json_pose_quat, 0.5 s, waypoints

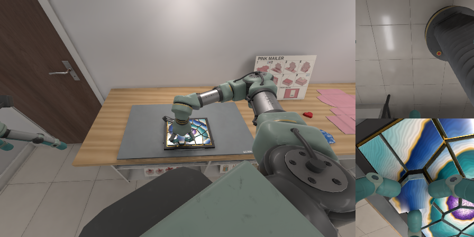R 394 -244 44, 1 0 -100, 7 -100 0, 36, tips 0 -26 132, 21 13 132, -23 13 132. L 395 221 316, 0 0 -100, 0 -100 0, 142, tips 0 82 147, 71 -41 147, -71 -41 147. Base. Head -31 48. Camera 93 -41 612, 57 -34 -75, -51 -86 0
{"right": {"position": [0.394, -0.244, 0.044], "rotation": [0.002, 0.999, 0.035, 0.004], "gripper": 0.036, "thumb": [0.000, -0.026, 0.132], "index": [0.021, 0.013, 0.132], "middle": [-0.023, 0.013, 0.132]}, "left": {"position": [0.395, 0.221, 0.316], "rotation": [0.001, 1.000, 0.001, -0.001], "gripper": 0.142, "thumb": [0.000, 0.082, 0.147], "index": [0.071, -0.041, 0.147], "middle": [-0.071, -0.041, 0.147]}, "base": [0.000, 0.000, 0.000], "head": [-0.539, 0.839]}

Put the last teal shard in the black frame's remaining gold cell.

{"right": {"position": [0.394, -0.244, 0.031], "rotation": [0.007, 0.999, 0.039, 0.011], "gripper": 0.021, "thumb": [0.000, -0.020, 0.129], "index": [0.016, 0.010, 0.129], "middle": [-0.017, 0.008, 0.129]}, "left": {"rotation": [0.000, 1.000, 0.001, -0.001]}, "head": [-0.537, 0.838]}
